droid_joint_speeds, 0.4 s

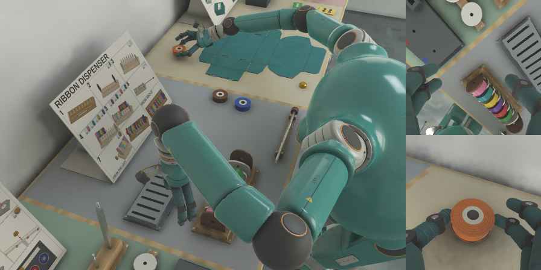R joints 73 73 -58 61 137 -16 27, 756 -442 817, 85 26 -46, 37 -92 15, 61, tips 0 -36 145, 12 52 147, -12 32 146. L joints 153 114 -111 119 108 -98 171, 383 401 984, 0 1 -100, 72 -69 -1, 88, tips 0 52 145, 12 -54 146, -12 -51 147. Torso joints 383. Base. Camera 101 935 1750, 27 -68 -68, -93 -37 -1

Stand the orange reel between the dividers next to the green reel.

[0.59, 0.40, -0.51, 0.37, -0.34, -0.14, 0.74, 0.64, 0.000, 0.000, 0.000, 0.000, 0.000, 0.000, 0.000, 0.000, 0.000, 0.00, 0.00, 0.00, 0.00, 0.00, 0.00, 0.00, 0.31, 0.000, 0.000, 0.000, 0.000, 0.000, 0.000, 0.000, 0.000, 0.000, 0.000, 0.000, 0.000, 0.000]
